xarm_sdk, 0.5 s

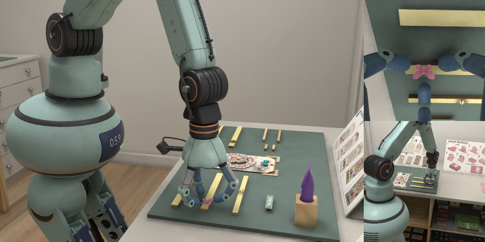R 408 -239 25, 1 0 -100, 48 88 0, 38, tips 0 -27 133, 23 14 133, -23 14 133. Base. Camera 588 -985 446, -28 91 -30, 96 28 -2
arm.set_servo_cartesian([407.9, -239.4, 25.3, -179.9, 0.4, 151.3])
arm.set_gripper_position(228)
arm.move_thumb(0.0, -27.0, 132.9)
arm.move_index(23.4, 13.6, 133.1)
arm.move_middle(-23.4, 13.6, 132.7)
base.move(0.0, 0.0, 0.0)

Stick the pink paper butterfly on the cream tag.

arm.set_servo_cartesian([408.2, -239.5, 20.8, -179.9, 0.4, 151.2])
arm.set_gripper_position(183)
arm.move_thumb(0.0, -21.0, 132.9)
arm.move_index(18.4, 10.6, 133.1)
arm.move_middle(-19.4, 10.6, 132.7)
base.move(-0.1, 0.2, 0.0)
